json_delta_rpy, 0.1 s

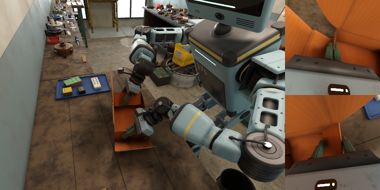R 583 -17 57, 51 -2 -86, -8 -100 -2, 55. L 613 191 40, 76 -5 -65, -7 -100 -1, 2. Base. Camera 688 560 574, -27 -72 -64, -95 29 7

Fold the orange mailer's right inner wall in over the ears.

{"right": {"position": {"x": -0.7, "y": -2.5, "z": -4.7}, "rotation": {"roll": -0.6, "pitch": -2.3, "yaw": 0.0}, "grip": 0.44}, "left": {"grip": 0.00}}
